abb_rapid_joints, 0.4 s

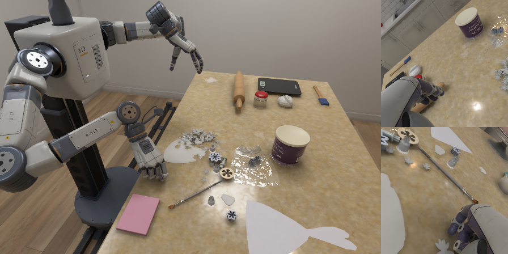R joints 39 58 -48 122 30 -97 84, 500 -311 -4, -1 1 -100, 81 -59 -1, 29, tips 16 17 107, 16 77 107, 6 44 74, -10 40 66, -21 39 60. L joints 90 31 -68 117 62 -104 76, 507 68 213, 0 0 -100, -100 0 0, 96, tips 15 12 123, 21 -106 124, 4 -106 125, -13 -107 122, -28 -104 102. Torso joints 699. Base. Camera 731 -769 563, -19 78 -60, 97 23 0
T_ROB_R: MoveAbsJ [39.2,57.8,-48.2,122.3,30.3,-97.0,83.8], vmax, fine, tool0;
T_ROB_R: g_MoveTo 28.8;
T_ROB_R: Set_thumb [16.0,16.7,106.6];
T_ROB_R: Set_index [16.1,77.1,107.4];
T_ROB_R: Set_middle [6.0,43.8,74.2];
T_ROB_R: Set_ring [-9.9,40.0,66.3];
T_ROB_R: Set_little [-21.5,39.1,59.8];
T_ROB_L: MoveAbsJ [90.1,30.8,-68.0,116.8,62.1,-104.2,76.3], vmax, fine, tool0;
T_ROB_L: g_MoveTo 96.0;
T_ROB_L: Set_thumb [15.0,12.0,123.1];
T_ROB_L: Set_index [21.1,-105.6,124.2];
T_ROB_L: Set_middle [4.0,-106.2,125.3];
T_ROB_L: Set_ring [-12.6,-106.9,121.5];
T_ROB_L: Set_little [-28.2,-104.4,102.2];
Set_torso [699.2];
Set_base [0.0,0.0,0.0];

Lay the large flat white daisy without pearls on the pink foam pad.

T_ROB_R: MoveAbsJ [38.5,57.7,-48.5,121.7,29.5,-96.1,84.0], vmax, fine, tool0;
T_ROB_R: g_MoveTo 23.8;
T_ROB_R: Set_thumb [16.8,22.2,106.4];
T_ROB_R: Set_index [16.1,73.3,107.8];
T_ROB_R: Set_middle [6.0,43.9,74.2];
T_ROB_R: Set_ring [-10.0,40.0,66.5];
T_ROB_R: Set_little [-21.3,39.2,59.7];
T_ROB_L: MoveAbsJ [90.1,30.6,-68.1,116.4,62.0,-104.1,76.1], vmax, fine, tool0;
Set_base [0.0,-0.1,0.0];
